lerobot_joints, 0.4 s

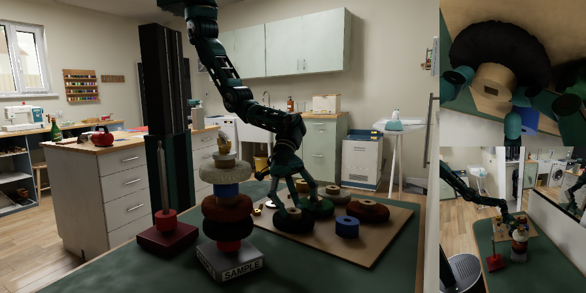R joints 32 31 48 -51 -69 -49, 505 -378 50, 37 -38 -85, 71 70 0, 39, tips 0 -50 153, 5 3 150, -24 14 152. Torso joints 828. Base. Camera 585 -1089 352, -38 91 -18, 92 38 -5
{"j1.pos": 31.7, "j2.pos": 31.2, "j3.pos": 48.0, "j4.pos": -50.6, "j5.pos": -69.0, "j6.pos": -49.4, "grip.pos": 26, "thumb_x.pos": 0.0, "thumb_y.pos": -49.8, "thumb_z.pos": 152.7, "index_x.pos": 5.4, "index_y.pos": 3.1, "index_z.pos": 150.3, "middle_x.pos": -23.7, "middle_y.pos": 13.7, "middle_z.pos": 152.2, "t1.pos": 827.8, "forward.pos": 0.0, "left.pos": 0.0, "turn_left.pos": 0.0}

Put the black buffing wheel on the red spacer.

{"j1.pos": 31.7, "j2.pos": 30.7, "j3.pos": 50.2, "j4.pos": -50.1, "j5.pos": -70.1, "j6.pos": -50.8, "grip.pos": 16, "thumb_x.pos": 0.0, "thumb_y.pos": -39.1, "thumb_z.pos": 151.4, "index_x.pos": -1.7, "index_y.pos": -1.0, "index_z.pos": 145.3, "middle_x.pos": -24.3, "middle_y.pos": 14.1, "middle_z.pos": 152.6, "t1.pos": 827.8, "forward.pos": 0.0, "left.pos": 0.0, "turn_left.pos": 0.0}
